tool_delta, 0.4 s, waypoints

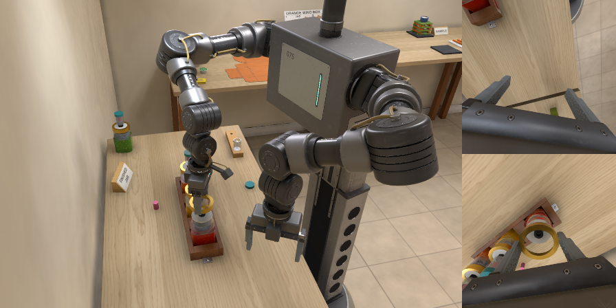R -78 794 896, 0 100 -1, -18 -1 -98, 72. L 114 740 660, 0 100 0, 96 0 -29, 110. Base. Camera 1832, 1 57 82, 100 -1 0

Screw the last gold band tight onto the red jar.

R500499535500500500491 L500500500 B500500500
